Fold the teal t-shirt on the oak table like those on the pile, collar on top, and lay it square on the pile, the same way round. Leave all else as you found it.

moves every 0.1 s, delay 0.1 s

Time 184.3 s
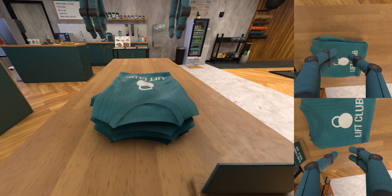C530 R523498344500600505500495600026t500479645i512522646m488522646e574448287 L465495346500600505500495600025t500521646i512479646m488479646e420447284 E500530

R501506518504500500500t500505500i500496500m500496500 L506506517504500500500t500495500i500505500m500505500
R501508518504500500500t500505500i500496500m500496500 L506507518504500500500t500495500i500505500m500505500
R501509518504500500500t500505500i500496500m500496500 L506509518504500500500t500495500i500505500m500505500
R501510519505500500500t500505500i500496500m500496500 L506511518505500500500t500495500i500505500m500505500
R501511518505500500500t500505500i500496500m500496500 L506512518505500500500t500495500i500505500m500505500
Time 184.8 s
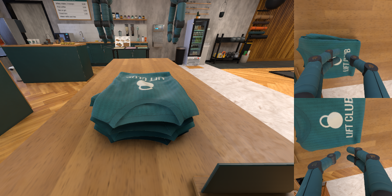C530 R524502354500599513500487599013t500486645i512517646m488516646e570451288 L469499356500599512500488599010t500514646i512487647m488486647e428450286 E500530

R500512518505500500500t500505500i500496500m500496500 L506512517505500500500t500495500i500505500m500505500
R500513517505500500500t500505500i500496500m500496500 L506513517505500500500t500495500i500505500m500505500
R501515516505500500500t500505500i500496500m500496500 L505515517505500500500t500495500i500505500m500505500
R501516516505500500500i500496500m500495500 L504516515505500500500t500499500i500501500m500501500
R501516516505500500500i500496500m500495500e496506501 L504516514505500500500t500493497i500505498m500505498
